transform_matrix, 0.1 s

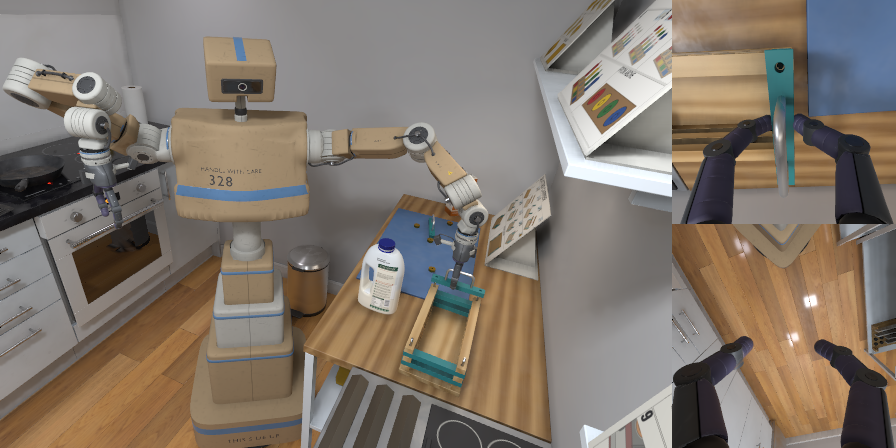R 294 -311 332, 1 0 -100, 80 61 0, 62, tips 0 -40 146, 0 39 147. L 373 623 133, 3 0 -100, -82 57 -2, 15, tips 0 15 145, 0 -16 146. Base. Camera 1212 69 837, -85 18 -50, 16 98 7
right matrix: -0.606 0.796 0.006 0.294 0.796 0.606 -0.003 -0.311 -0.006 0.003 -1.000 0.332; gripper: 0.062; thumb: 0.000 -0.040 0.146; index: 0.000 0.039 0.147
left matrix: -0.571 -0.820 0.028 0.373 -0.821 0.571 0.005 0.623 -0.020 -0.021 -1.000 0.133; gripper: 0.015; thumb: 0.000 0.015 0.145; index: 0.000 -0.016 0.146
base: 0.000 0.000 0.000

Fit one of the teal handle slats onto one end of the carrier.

right matrix: -0.606 0.796 0.006 0.294 0.796 0.606 -0.003 -0.311 -0.006 0.003 -1.000 0.331
left matrix: -0.571 -0.820 0.029 0.373 -0.821 0.572 0.004 0.623 -0.020 -0.021 -1.000 0.131; gripper: 0.000; thumb: 0.000 -0.016 0.126; index: 0.000 0.029 0.115
